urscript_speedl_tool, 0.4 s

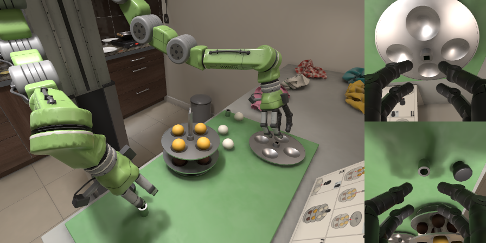R -118 397 307, 27 92 29, -72 -1 69, 34, tips 19 -25 147, 18 25 147, -18 26 147, -18 -26 147. L 328 412 551, 26 91 -32, 78 0 63, 35, tips 19 25 147, 18 -26 147, -18 -25 147, -18 25 146. Base. Camera 503, -2 55 84, 100 3 0

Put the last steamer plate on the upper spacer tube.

speedl(in_tool([0.026, -0.001, 0.029, 0.00, 0.02, 0.00]), a=5) # right
rq_move(186) # right
set_thumb([0.000, 0.000, 0.000]) # right
set_index([0.000, 0.000, 0.000]) # right
set_middle([0.000, 0.000, 0.000]) # right
set_ring([0.000, 0.000, 0.000]) # right
speedl(in_tool([0.000, 0.000, 0.000, 0.00, 0.00, 0.00]), a=5) # left
rq_move(185) # left
set_thumb([0.000, 0.000, 0.000]) # left
set_index([0.000, 0.000, 0.000]) # left
set_middle([0.000, 0.000, 0.000]) # left
set_ring([0.000, 0.000, 0.000]) # left
set_base([0.000, 0.000, 0.000])
